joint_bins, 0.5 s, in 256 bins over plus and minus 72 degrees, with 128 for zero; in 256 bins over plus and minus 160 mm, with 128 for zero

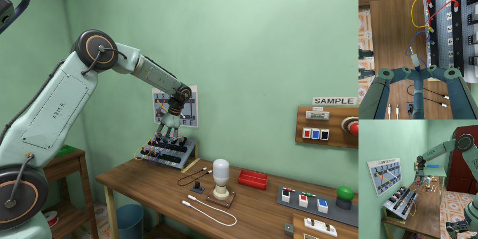R joints 13 19 87 27 71 11, 493 -10 174, 0 40 -92, 83 -51 -22, 0, tips 0 -5 133, 7 4 134, -5 4 134. Torso joints 172. Base. Camera -100 -491 418, 82 55 -19, 55 -84 -5

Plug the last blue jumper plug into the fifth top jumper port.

126 134 118 136 135 193 45 128 128 128 128 128 128 128 128 128 128 128 128 128
